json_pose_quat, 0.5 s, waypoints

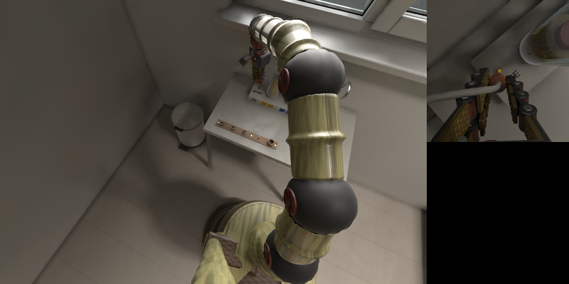R 749 200 836, 17 -18 -97, -70 -71 1, 22. Base. Camera 38 213 1504, 41 13 -90, 31 -95 0
{"arm": {"position": [0.749, 0.200, 0.836], "rotation": [0.051, 0.918, -0.377, 0.113], "gripper": 0.022}, "base": [0.000, 0.000, 0.000]}

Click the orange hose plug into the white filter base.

{"arm": {"position": [0.756, 0.191, 0.830], "rotation": [0.055, 0.899, -0.417, 0.119], "gripper": 0.012}}
